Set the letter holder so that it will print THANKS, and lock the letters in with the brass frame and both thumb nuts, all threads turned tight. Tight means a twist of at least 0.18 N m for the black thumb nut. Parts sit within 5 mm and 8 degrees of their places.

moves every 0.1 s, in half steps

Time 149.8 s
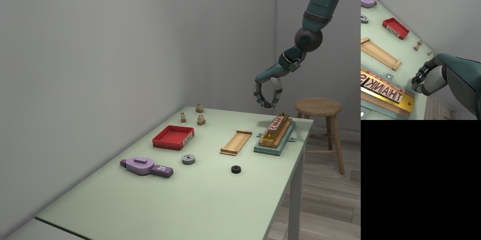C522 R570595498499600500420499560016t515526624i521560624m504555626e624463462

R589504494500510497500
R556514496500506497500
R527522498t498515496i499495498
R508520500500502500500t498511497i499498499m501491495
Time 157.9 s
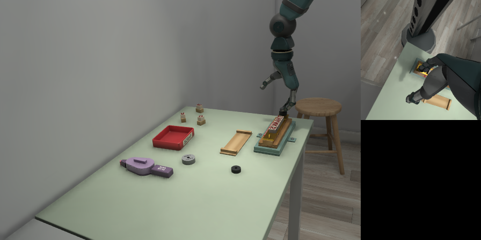C522 R574593503458580543556560443084t515497624i521596626m504596625e623464462

R500512503501504501500
R503512503500512500500
R509510505500544500500
R514508511500580500500i501503499
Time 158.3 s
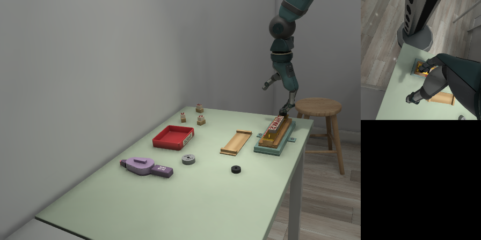C522 R576594504468580550543559432081t515497624i520591626m504595625e621465463

R521508509501604501500i501505499
R526506505501614501500i501506499m501501501
R528506499501618501500i501507499m501502501
R527506495501618501500i502508499
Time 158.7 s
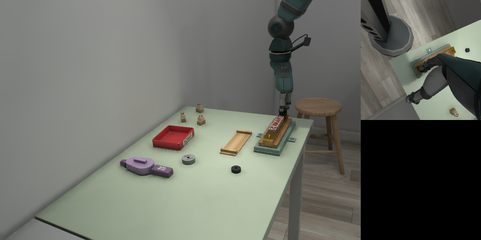C522 R582594504515580558481560422081t515497624i520592626m504595625e621466464

R525508488501618501500
R524508484500620500500i502509498
R521508478500620500500m500502500
R515508476500618500500i501510498m500503500
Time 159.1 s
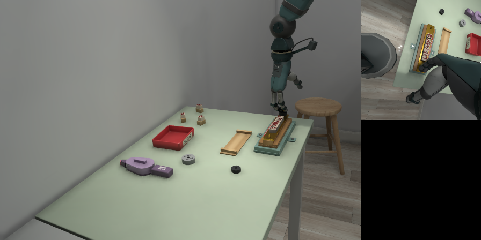C522 R588594500553580528429560463082t515497624i521593625m505595625e622465465

R509508473499616499500i501510498
R505508472499616499500i501511498
R498508473499616499500m500503501
R492508473499616499500i501512498
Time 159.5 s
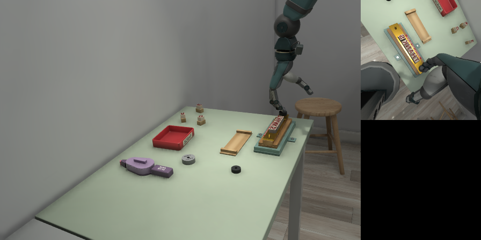C522 R588594493556580480424559528082t515497624i521593625m505595625e624465465

R487508476499614499500
R484508479499614499500i501512498
R480508483499614499500i501512498
R476508488497612497500i501513497m499503500
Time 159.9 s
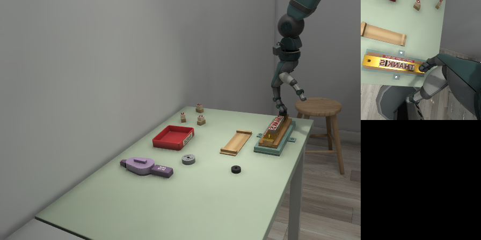C522 R583594488523581446468559574083t515497624i521594626m505596626e625464464

R473510493497612497500m499503500
R473510499497612497500
R475510503499612499500i502513497
R476510508499610499500
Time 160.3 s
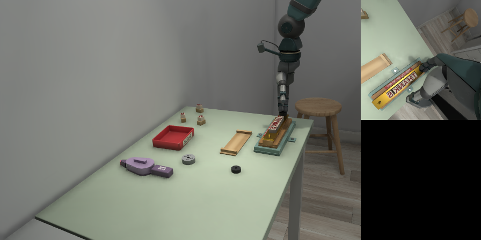C522 R577594488482580443522560577083t515497624i521594626m504596625e625463463

R479510513499612499500i502514497
R481510517497612497500
R486510520499612499500
R491512524499612499500
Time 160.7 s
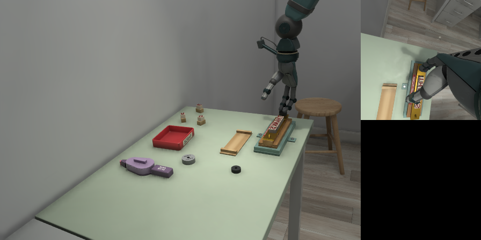C522 R571593493444580478574560530084t515497624i521595626m504596626e624463462

R496512524499614499500
R502512524499610499500i503515496
R503512520500592500500
R506510514500566500500m500502499
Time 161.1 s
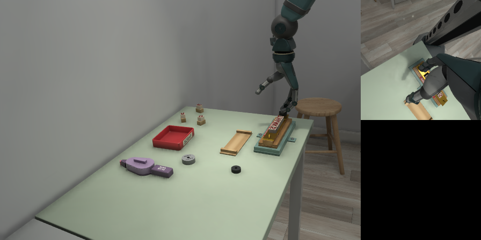C522 R571593500443580519576560475084t515497624i522595626m504597626e622464462

R504510507501536501500
R503512503501514501500
hold
Ri501515495m500499500
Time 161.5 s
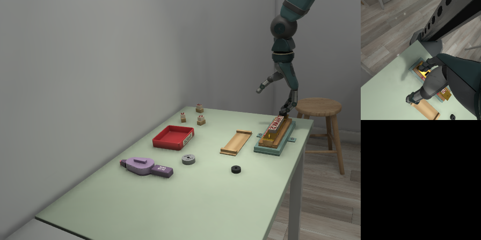C522 R572594500446580525573560467084t515497624i522595626m504597625e622465463

R501510501
R501502501m500499501
R501494499501496501500i501515496
R498496493501472501500i501512497
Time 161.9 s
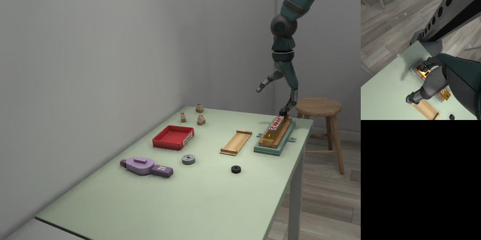C522 R572593500445580523574560469089t515497624i522605622m504597626e623464462

R497498486501442501500i500507499
R500500480500414500500i500502500
R500502477500396500500i500499501
R504502476500386500500i501496501
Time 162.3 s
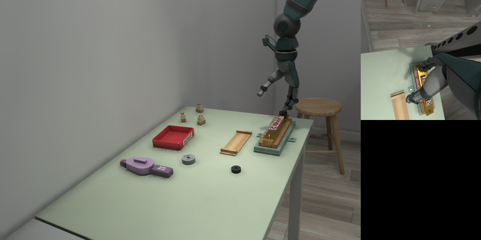C522 R571593495442580485578560519089t515497624i522607623m504596626e624463462

R507500476501386501500i500491502
R511500477501388501500i500489502
R514500480500388500500i499488503
R518500484500388500500i499494501
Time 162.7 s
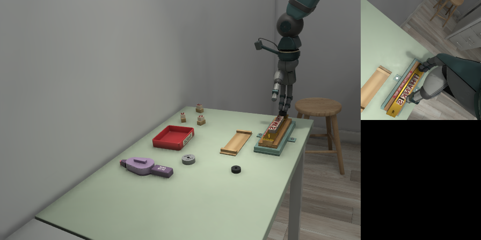C522 R575593489470580448540560569084t515497624i521595625m504596626e625463462

R521500490500386500500i500499500
R525500494500386500500i500501500
R525500497500388500500
R524500504500388500500
